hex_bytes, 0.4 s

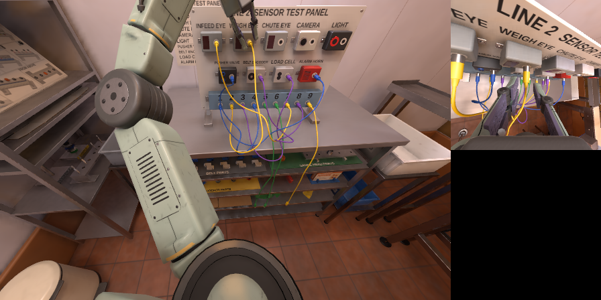R 72 81 578, 39 81 44, 88 -47 8, 28. Base. Head 10 45. Camera 1313, 0 71 71, 100 0 0

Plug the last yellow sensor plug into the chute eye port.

7297FA6BC800800800C3D800800800800800
